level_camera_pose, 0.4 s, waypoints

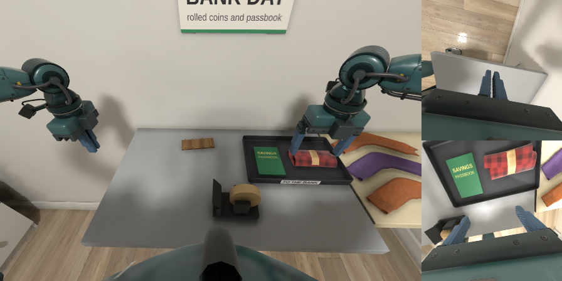R 268 330 312, 0 100 0, 100 0 -3, 101. L -339 365 359, 1 100 0, 5 0 100, 6. Base. Camera 1268, 0 69 73, 100 0 0
R567582328500600500600500497101 L415591340501600500505500600006 B500500500

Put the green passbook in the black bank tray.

done
